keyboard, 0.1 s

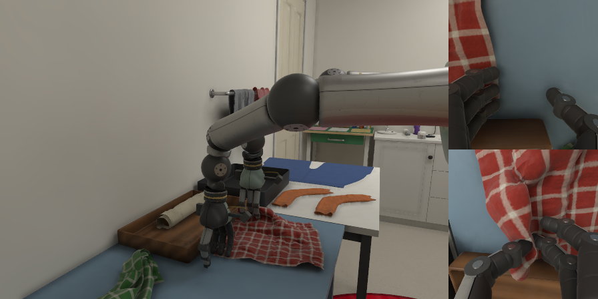R 94 388 973, 3 99 10, -34 10 -93, 0, tips 0 2 140, 23 29 147, 0 14 150, -23 29 147. L -29 427 753, -3 100 -7, -44 -8 -90, 56, tips 0 37 145, 23 -36 146, 0 -36 147, -23 -36 146. Camera 448, 0 19 98, 100 0 0

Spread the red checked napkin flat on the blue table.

R> a1 r3 s1 i1
